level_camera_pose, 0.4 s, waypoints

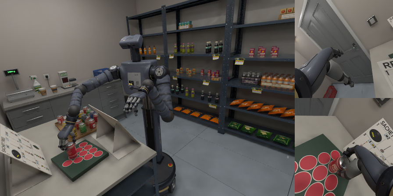R -544 584 836, 0 100 0, -45 1 -90, 45, tips 15 17 124, 24 78 125, 6 76 125, -10 43 56, -22 42 51. L -124 367 792, -26 82 -51, 37 57 73, 96, tips 15 12 123, 21 -106 124, 4 -106 125, -13 -107 122, -28 -104 102. Base. Camera 694, -3 34 94, 100 9 0
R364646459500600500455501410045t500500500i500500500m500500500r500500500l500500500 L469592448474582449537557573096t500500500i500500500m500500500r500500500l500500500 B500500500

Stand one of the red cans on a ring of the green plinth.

R364648459500600500455500410032t500499500i500501500m500501500r500499501l501500500
